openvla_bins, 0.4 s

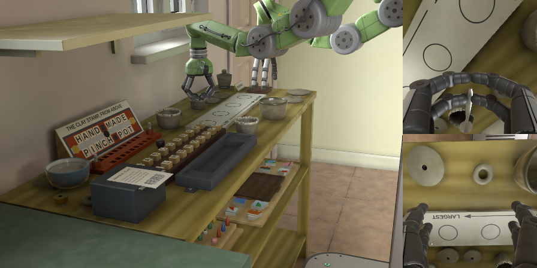R 235 -200 1731, 3 95 31, -40 29 -87, 126, tips 18 -74 147, 18 74 147, -18 74 147, -18 -74 147. L -5 -120 1633, 3 94 34, -97 11 -23, 0, tips 18 7 130, 18 -6 130, -18 -10 130, -18 10 130. Base. Camera 453, -3 -95 -31

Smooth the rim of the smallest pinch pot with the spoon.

128 128 128 128 128 128 255 128 128 128 128 128 128 128 128 128 128 128 128 122 139 122 128 128 128 0 128 128 128 128 128 128 128 128 128 128 128 128 128 128 128
